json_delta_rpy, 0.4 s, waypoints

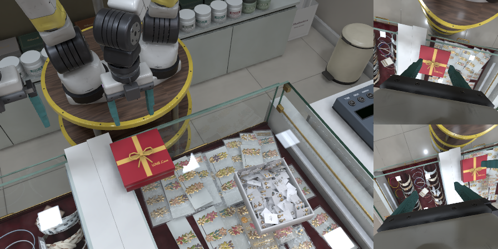R 469 -319 290, 0 0 -100, 0 100 0, 110. L 443 -65 180, 1 0 -100, 3 100 0, 79. Camera 1000 -177 861, -55 26 -79, 42 91 0

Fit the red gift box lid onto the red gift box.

{"right": {"position": {"x": 0.4, "y": 0.0, "z": -0.2}, "rotation": {"roll": -0.1, "pitch": -0.1, "yaw": 0.0}}, "left": {"position": {"x": -2.9, "y": 0.3, "z": -1.1}, "rotation": {"roll": 0.2, "pitch": 0.4, "yaw": 0.0}}}
